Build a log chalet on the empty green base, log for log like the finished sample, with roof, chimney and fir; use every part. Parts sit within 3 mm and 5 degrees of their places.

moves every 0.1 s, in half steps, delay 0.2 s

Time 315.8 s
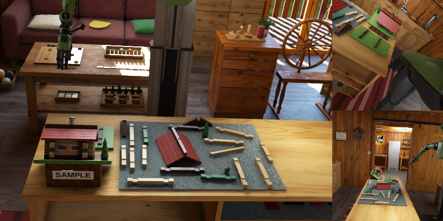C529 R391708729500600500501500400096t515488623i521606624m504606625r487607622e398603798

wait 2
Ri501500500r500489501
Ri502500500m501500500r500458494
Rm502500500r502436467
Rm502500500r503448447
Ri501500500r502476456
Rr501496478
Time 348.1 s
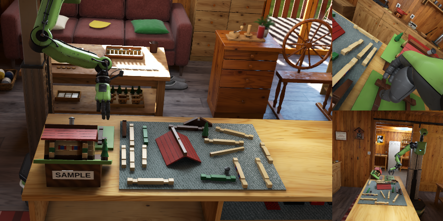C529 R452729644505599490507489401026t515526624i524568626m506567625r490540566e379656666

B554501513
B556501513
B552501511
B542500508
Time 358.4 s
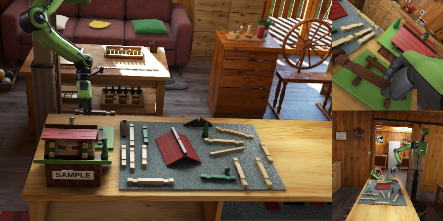C529 R429733652501600499516499401013t515532624i523560626m506561625r490542556e375633659

R474554480510510493500
R489542491506506497500
R497530497
R501516499
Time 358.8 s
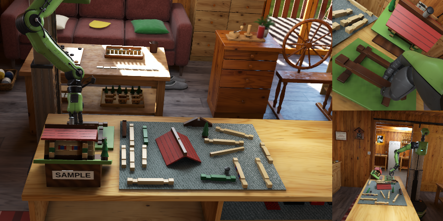C529 R421745647506600508508507401013t515532624i523560626m506561625r490542556e370637663

hold
Rt501513496m500495498r500501499
hold
hold
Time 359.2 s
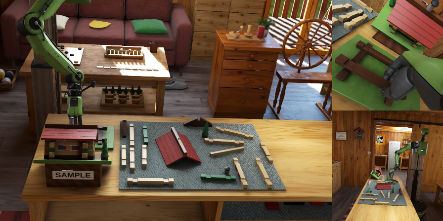C529 R421748646506599508508508401013t515532624i523560626m506561625r490542556e369642666

hold
R501498501
hold
R501500501
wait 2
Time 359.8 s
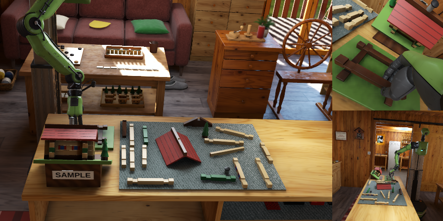C529 R422748647506599508508507401013t515532624i523560626m506561625r490543555e369641666

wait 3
R501502501499502501500
R501506501
R501510501
R499510501
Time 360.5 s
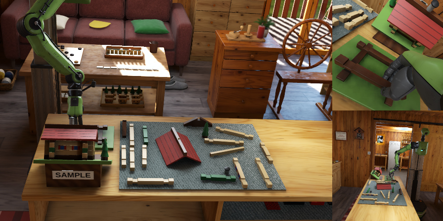C529 R422748647506600507507507401013t515532624i523560626m506561625r490543555e369642666

R500510500
R500508500500498500500
R500506500
R500504500500500500500
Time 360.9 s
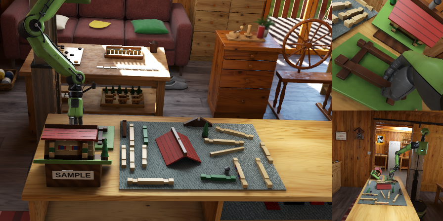C529 R422750647505600508507507400013t515532624i523560626m506561625r490543555e369645668

hold
hold
Rt501506498i499496498m500498499
Rt500499500i500499500m500499500
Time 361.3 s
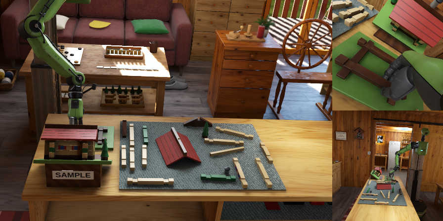C529 R422751647505600508507508401014t515532624i523561625m506561625r490543555e369645668

Rt500499500i500502500m500502500
Rt500498500i500503500m500503500
Rt500497500i500504500m500504500
hold
Rt500499500
Ri500503501
R500492500t500498500i500507501m500505501r500498504
R500474500499500499500i501508500m500506501r500497506
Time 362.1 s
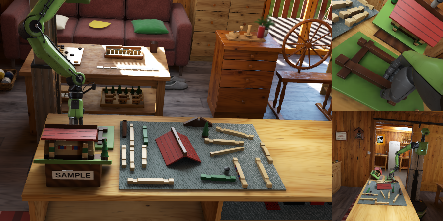C529 R422751647505600508507508401021t515528624i523563625m506565625r490543555e369645668

R502462493497494500500i501503499m500502500r500498507
R506462483497486500500i500499499m500499500r500499506
R514470468501472501500i500498500r500500504
R521478451504458502500r500500503
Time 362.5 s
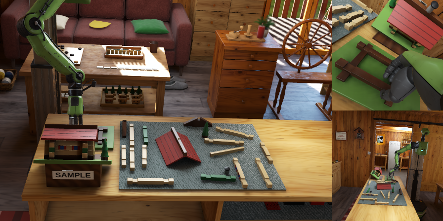C529 R422747646505600507509506401028t515526624i524570625m506569625r490541561e370640665

R522484447504456504500
R519488461504466504500
R512492478503480503500
hold
